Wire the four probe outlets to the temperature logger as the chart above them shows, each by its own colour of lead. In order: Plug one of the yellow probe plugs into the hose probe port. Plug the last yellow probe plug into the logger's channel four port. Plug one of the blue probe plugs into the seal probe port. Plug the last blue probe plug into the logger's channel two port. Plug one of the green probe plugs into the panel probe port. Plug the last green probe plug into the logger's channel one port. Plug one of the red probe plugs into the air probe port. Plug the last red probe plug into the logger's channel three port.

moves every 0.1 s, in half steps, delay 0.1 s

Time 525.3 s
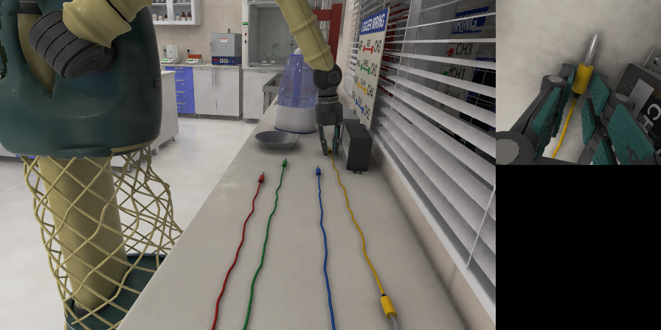C522 R567580490514599499598486487020e488425480

R500500500500500500480
hold
hold
hold
hold
hold
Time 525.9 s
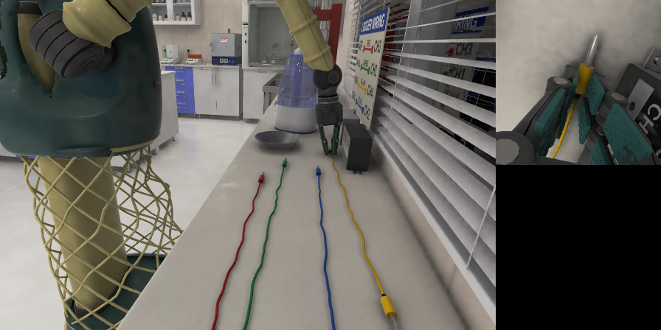C522 R567580490514599499598486487013e488425480

hold
Re505498477
Re510498456
Re511500450
Re510502451
Re510504451
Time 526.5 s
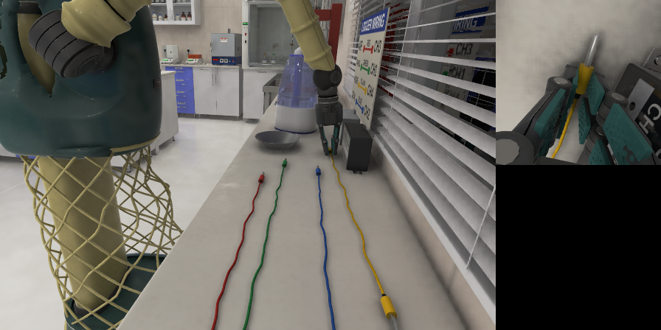C522 R567580490514599499598486487013e491425470

Re511504450
Re512506448
Re511510446
Re511512446
R498500501e512514443
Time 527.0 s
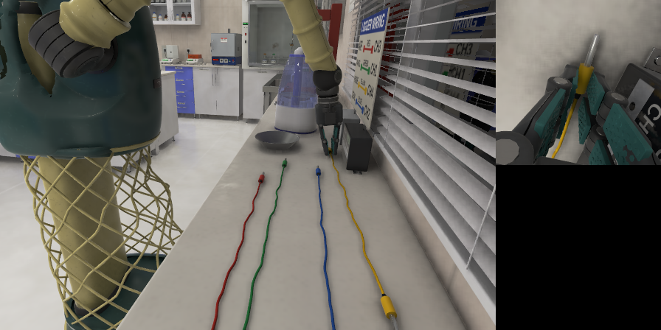C522 R567580490514599499598486487013e494427456

Re512518439
Re513522436
R500500500e512526434
R500500500500498500500e513530433
Re512536431
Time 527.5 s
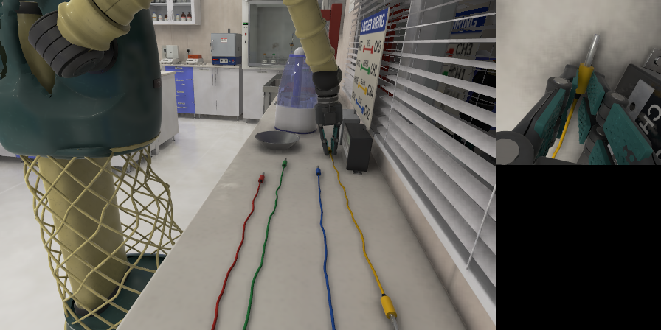C522 R567580490514599498598486488013e497433439

R500502500500500500500e512540430
R498500501e510540435
R498488501e502518458
R496474502e492494482
R490452508500504500500e483474494
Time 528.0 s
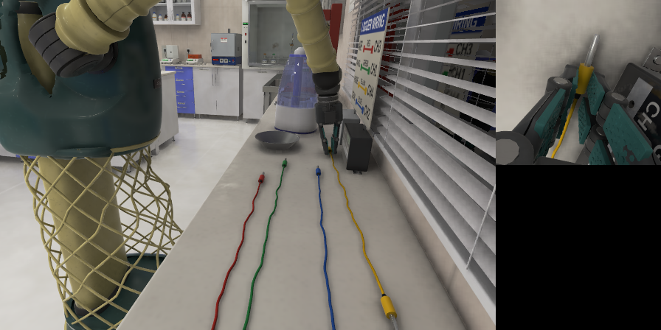C522 R567578490514599499598486487013e498440426

R488438516499514503500e480464502
R490446531501534506500
R494464547503550510500
R494486556503558510500
R497496557505560509500
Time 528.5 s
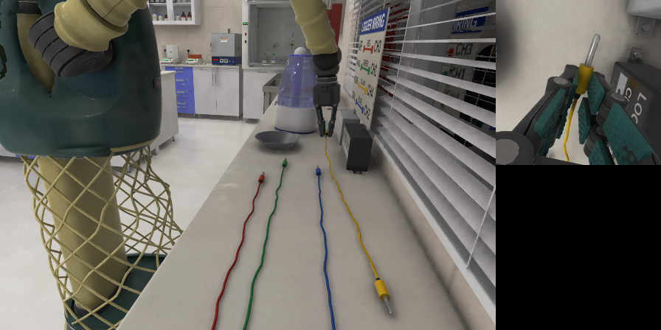C522 R564566499507600496588492454013e495432434

R497502557507560508500e511508549
R498504554508560507500
R499504553508560507500
R499504556508560507500
R497504557509560504500
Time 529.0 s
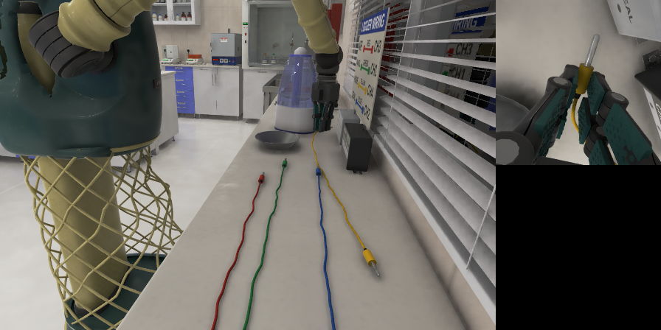C522 R564566513500600501553501415013e497433445

R496504555511560503500e501500538
R498504554512560500500e499498535
R499506553512558500500
R503508551511556499500
R506514545509548500500
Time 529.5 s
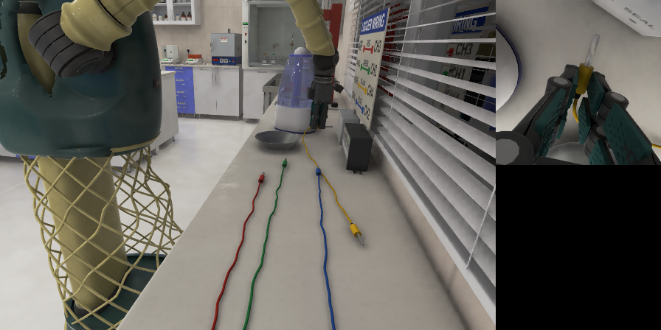C522 R564568529501599511494511401013e497432460

R507516530506530499500
R509516511502512499500
R505510502502504499500
hold
hold
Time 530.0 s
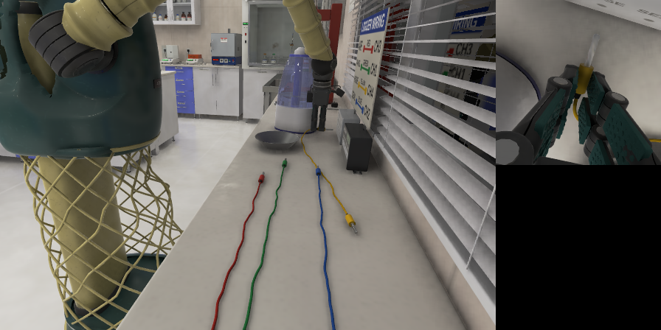C522 R565572533503599514479515403013e497434465

hold
R511498503
R521498505498500501500
R520500503
R515500499
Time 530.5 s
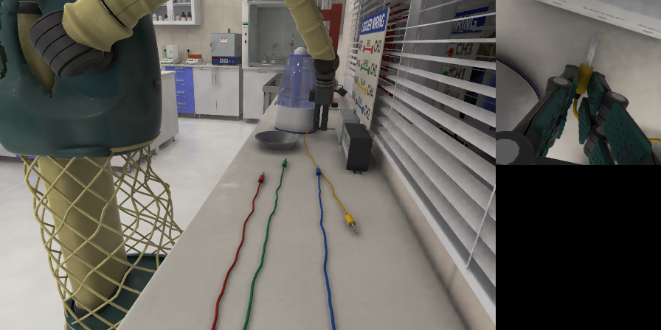C522 R569571534503599513480514403013e498435466

R512500498
R512500498
R515500499
R519498497
R524498494
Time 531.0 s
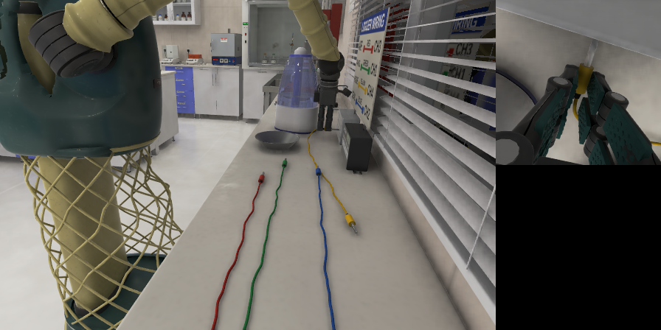C522 R572571533503599513479513403013e500438465

R529500495
R528500496
R523500496
R523500496501500497500e505510493
R520500498e505508493
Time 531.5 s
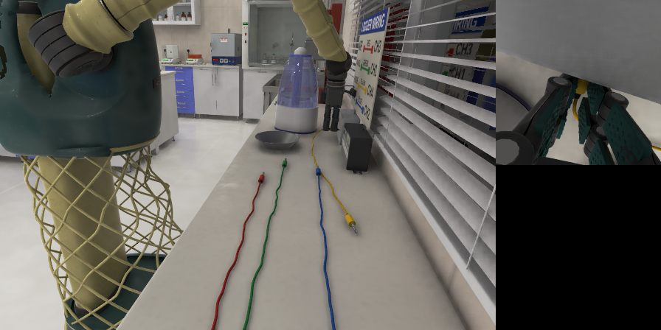C522 R577571532502599513479513403013e501441465

R513500499
hold
hold
R504500500
R498500501
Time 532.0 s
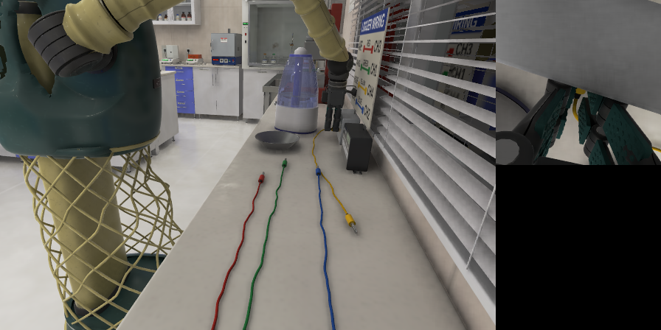C522 R578571532502599513479514403013e502442464

hold
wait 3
R499498503
hold
hold
R499498503500500500515
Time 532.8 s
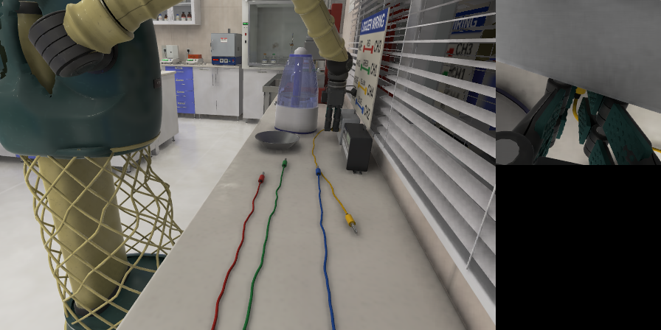C522 R578571532503599513479514403013e502441464

R499498503500500500513
hold
hold
R499494498
R495482498
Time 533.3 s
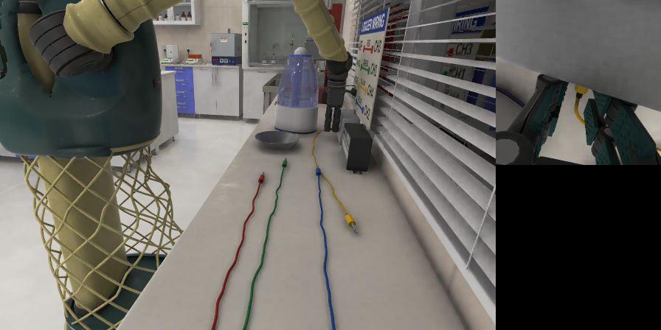C522 R578571532503599513479514403026e502441464

R487464493500502500500
R480448481499506498500
R473452455497512499500
R467472424498522501500e469448460
R466492405499530503500e470452455
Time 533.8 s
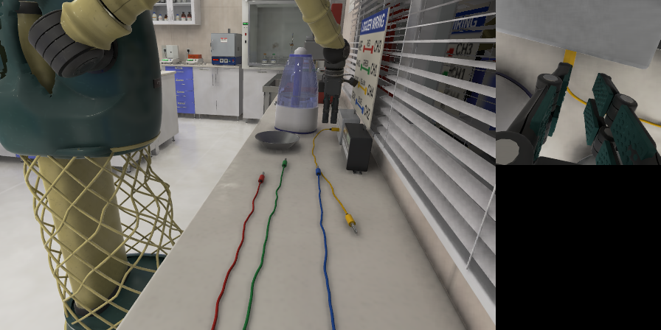C522 R572561523505599512470513406026e494428459

R465498398496532502500e468454463
R463496399496532502500
R462496402496532502500
R467498399496534502500
R471498397497534504500
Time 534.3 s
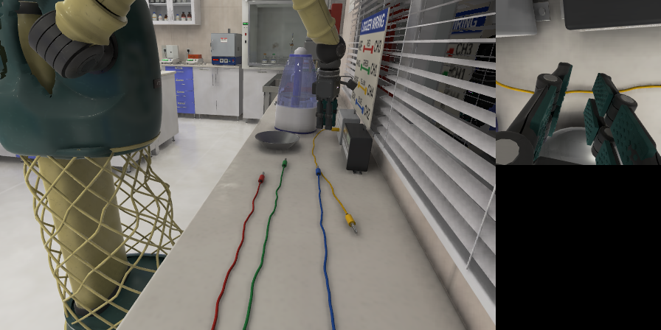C522 R562560495507599508442511420026e485416449

R473498396496532505500
R473498396496534505500e475476468
R475496397496534502500e476478465
R477498396496534502500
R478498398497534504505
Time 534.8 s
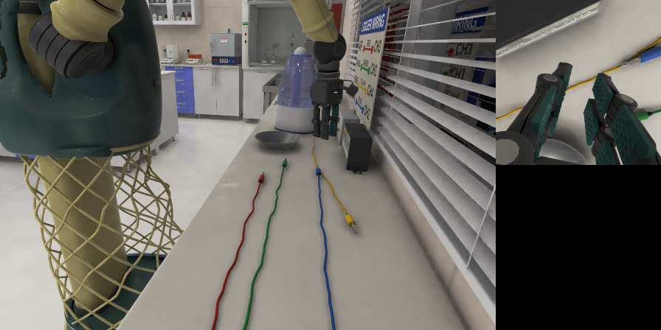C522 R555560466506600504419507442026e478409440

R478498398497534504500
R482498396497534504509
R486496396497536504500e486494462
R489496397497536504513
R492498395497534504500
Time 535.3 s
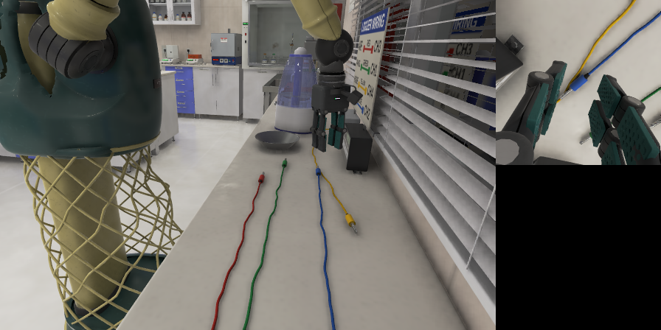C522 R550559437504600501404504473048e473407429

R493498396499534503515
R493496396499536503500
R494496398497534504512e493506463
R494498410499530503500e494508464
R496500431499522503504e498506476
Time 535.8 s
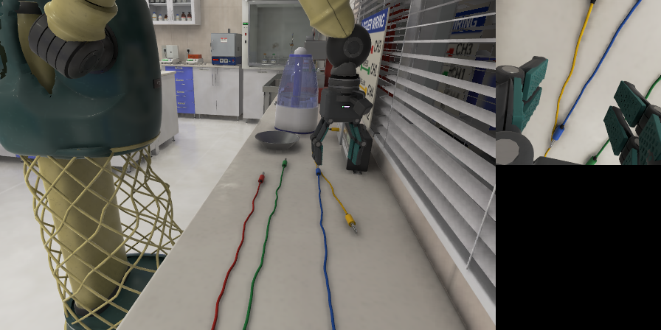C522 R548559409501600501400501504073e471408418

R498498455498514501500
R498498476498508501500
hold
hold
hold
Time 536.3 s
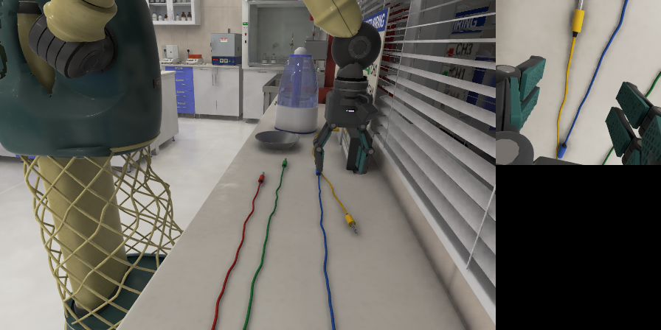C522 R548559402500600500401500512076e471408416

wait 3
R501500502
hold
hold
R500498500
R500500500500500500460
R501508493500500500460
R503518485500498500460
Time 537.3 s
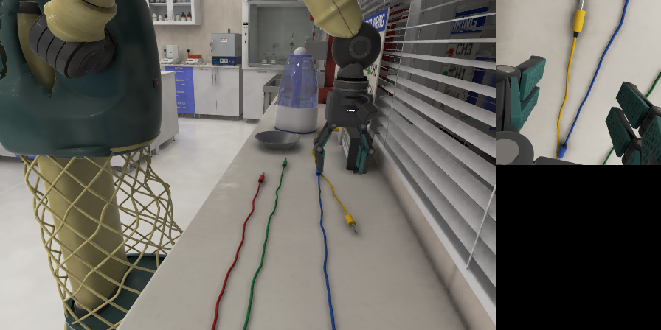C522 R548559402500600500401500511076e471409416

R508534473500496500500
R510544465500494500500
R510550460500492500500
R508550461499492498461
R507550467499494498500
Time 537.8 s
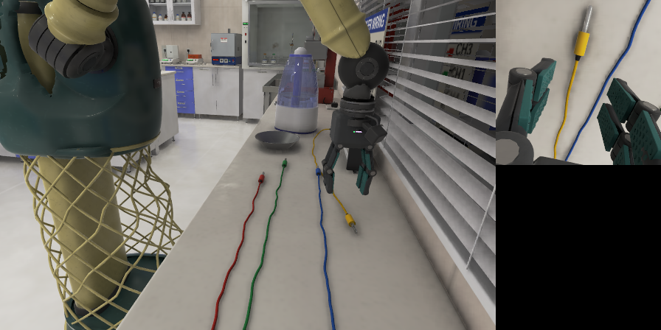C522 R550570393499600500400499506036e477419408

R507546476499496498500
R502538487500498500500e514530481
R501528497
R500512500
hold
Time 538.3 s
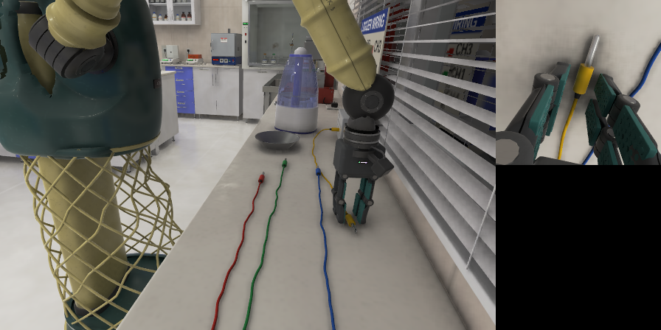C522 R551581388500600500400500504030e481426404

hold
R498500501500500500470
hold
hold
hold
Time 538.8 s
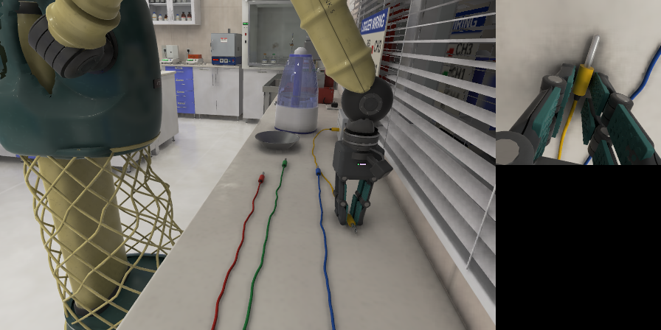C522 R551581388500600500400500504012e481425404

hold
hold
R501486502
R501472502
R499448507500496500500
R498432517500490500500
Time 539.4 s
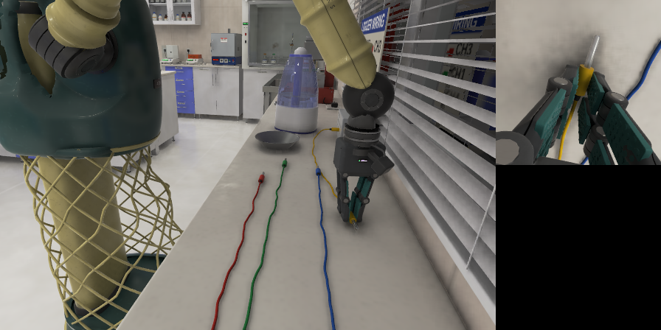C522 R551577389500600500400500503012e478422405

R497440548500476500500
R495462578498462501500e483470523
R496486596498452501500
R495500603501448502500
R496504605501448502500
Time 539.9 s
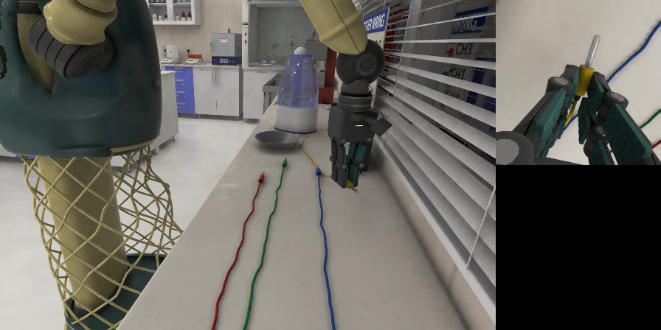C522 R550566404500600499403500476012e474414410

R496504605500448500500
R496504605502446499500e508500523
R496504605502446499500e511502519
R495504603501448502500e514504525
R497504602501448502500e515506528
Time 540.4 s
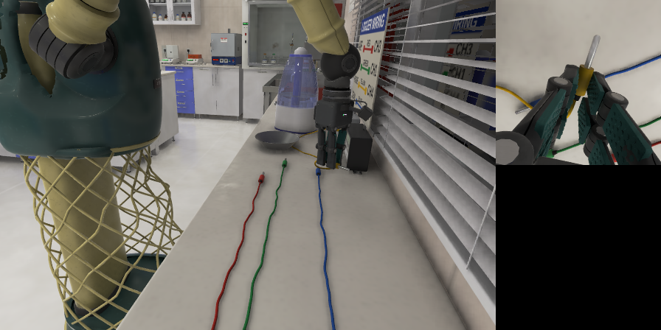C522 R550567436501600500431500428012e478414421

R499504598500450500500e516510525
R504502589500454500500e516510521
R506502565502464499500e515510515
R507502546503474501500
R510506543501478502500
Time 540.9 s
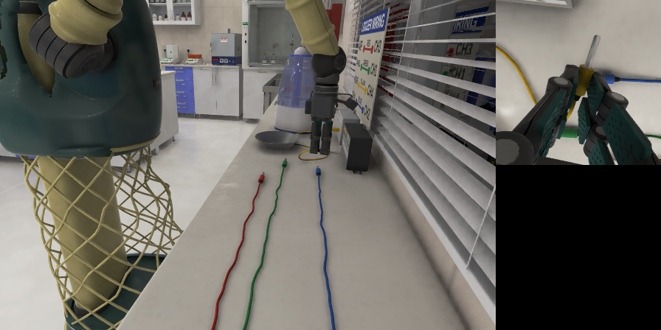C522 R550568459500600500466500406012e482416427

R513510541500478500500
R516516530502484499500
R516518512
R507512501500498500500
hold
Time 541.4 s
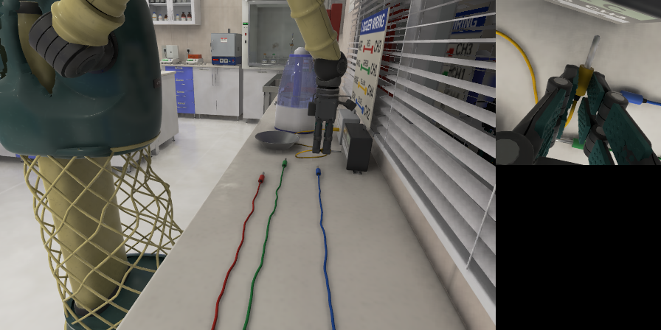C522 R554572466500600500479500402012e486421429

R499498503
hold
hold
R506504499
R509506500
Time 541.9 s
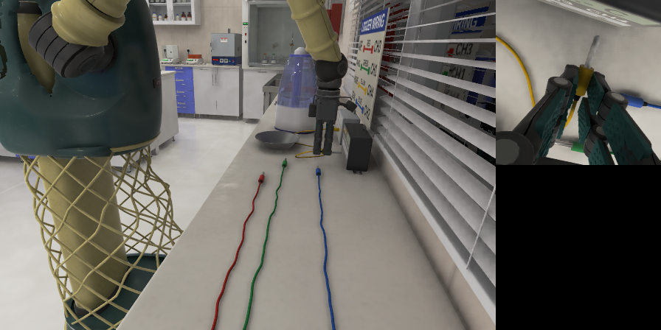C522 R554572466500600500479500402012e487421430

R509504500
R507500501
R509498500
R512500498
R516500496
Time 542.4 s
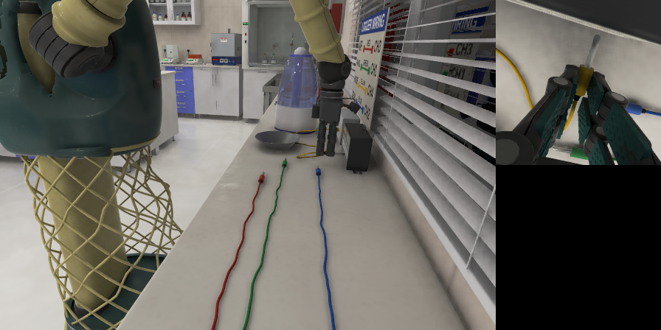C522 R557572465500600500479500402012e488422430

R519500497
R527498494
R531502494e509518488
R527502494
R522500495
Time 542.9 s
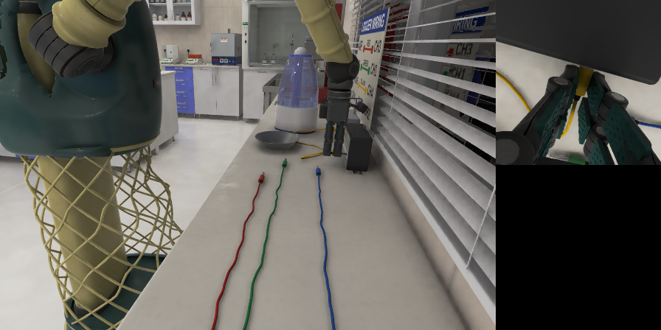C522 R562572464499600500479500402012e490426428

R525500495
R520502496501500497500
hold
hold
hold
